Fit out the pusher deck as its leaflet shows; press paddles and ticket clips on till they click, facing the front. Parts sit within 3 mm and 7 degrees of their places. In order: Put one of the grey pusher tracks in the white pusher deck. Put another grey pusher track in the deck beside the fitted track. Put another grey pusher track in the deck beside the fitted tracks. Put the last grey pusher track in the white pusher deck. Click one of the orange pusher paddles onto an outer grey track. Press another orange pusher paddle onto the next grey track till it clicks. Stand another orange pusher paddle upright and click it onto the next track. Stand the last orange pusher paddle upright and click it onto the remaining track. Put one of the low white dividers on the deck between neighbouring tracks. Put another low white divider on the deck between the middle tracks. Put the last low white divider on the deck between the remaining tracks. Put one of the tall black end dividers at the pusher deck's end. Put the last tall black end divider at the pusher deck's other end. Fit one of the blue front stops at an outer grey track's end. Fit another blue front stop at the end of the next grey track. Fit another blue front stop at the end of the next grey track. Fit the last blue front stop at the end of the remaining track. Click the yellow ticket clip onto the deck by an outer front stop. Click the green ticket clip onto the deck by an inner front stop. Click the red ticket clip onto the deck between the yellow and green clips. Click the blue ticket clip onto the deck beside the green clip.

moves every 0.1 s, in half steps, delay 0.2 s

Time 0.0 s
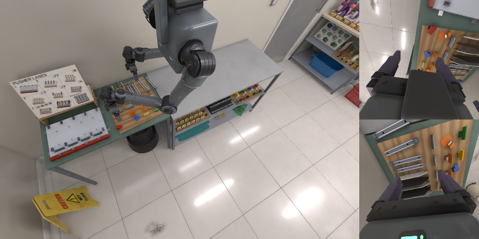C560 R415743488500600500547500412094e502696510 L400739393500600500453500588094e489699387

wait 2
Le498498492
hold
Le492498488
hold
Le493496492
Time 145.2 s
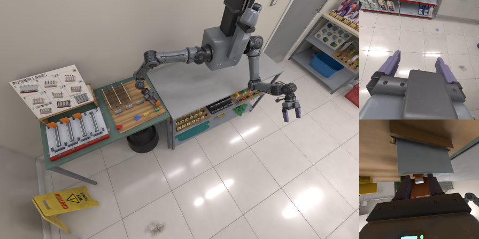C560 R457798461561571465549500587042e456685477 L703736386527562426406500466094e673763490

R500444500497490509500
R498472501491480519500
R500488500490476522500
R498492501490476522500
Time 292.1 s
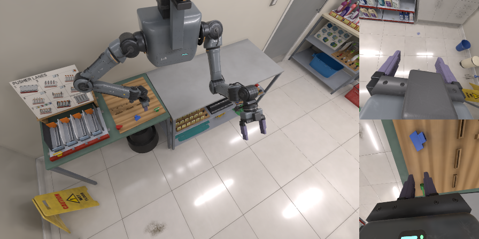C560 R442782436498600499449500586026e369685411 L597681329526562426405500467094e569708434

R571520545
R547526529
R526530515
R507520502
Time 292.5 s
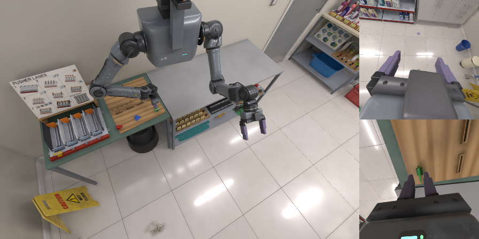C560 R457787445500600500449500586026e380700415 L597681329526562426405500467094e569708434

R500506500
hold
R500500500
R502504499
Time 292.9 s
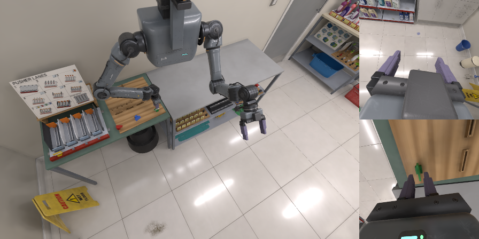C560 R458789445500600500449500586026e382701414 L597681329526562426405500467094e569708434

R502518499
R502534499502500499500
R502540499
R502538499
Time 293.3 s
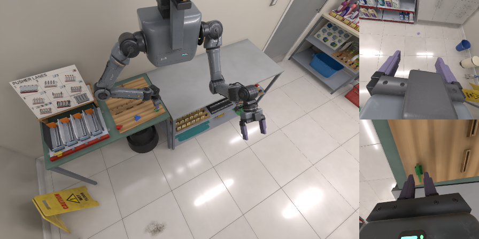C560 R458793445500600500449500586026e384702412 L597681329526562426405500467094e569708434

R500532500e517504486
R500522500
R500510500
hold
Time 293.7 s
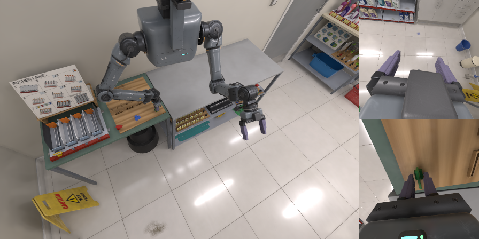C560 R458801445500600500449500586026e387703410 L597681329526562426405500467094e569708434

R500500500
R499500498500500500474
R500500500
hold
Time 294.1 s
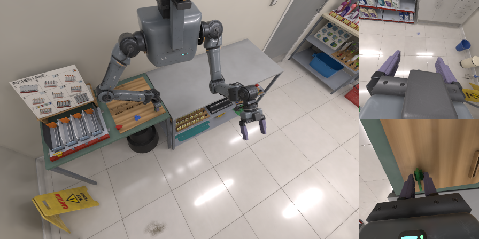C560 R458801445500600500449500586026e387704410 L597681329526562426405500467094e569708434

hold
hold
hold
hold
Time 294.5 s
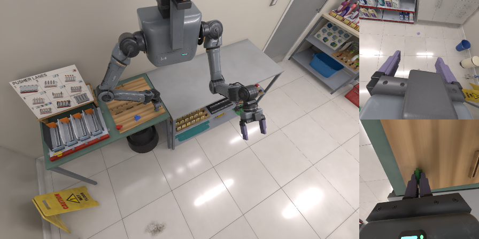C560 R458801445500600501449500586005e387704410 L597681329526562426405500467094e569708434

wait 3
R494478495
R482460489
R456462474
R435472459500502500500
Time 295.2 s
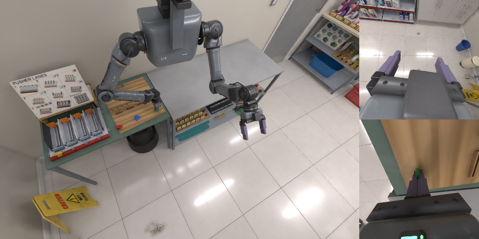C560 R457798445500600501449500586005e384701410 L597681329526562426405500467094e569708434

R421480449
R414486445
R411490444
R411492444
